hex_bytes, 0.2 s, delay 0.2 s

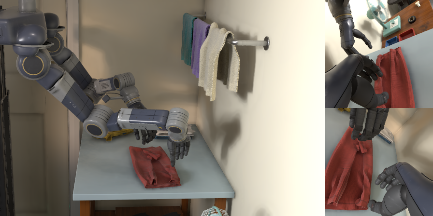R 70 640 1491, 1 99 11, 11 -11 99, 35, tips 15 22 124, 21 72 125, 4 72 126, -13 72 122, -28 74 109. L -53 613 1613, 13 99 6, -57 3 82, 35, tips 15 -22 124, 21 -72 125, 4 -72 125, -12 -72 122, -27 -74 109. Base. Camera 740, 1 29 96, 100 -5 0

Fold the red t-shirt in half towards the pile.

7DB7F087283882B6A6A2B8008008008008008008008008008008008008008008008676888887E57D8986A1A800800800800800800800800800800800800800800800800800800
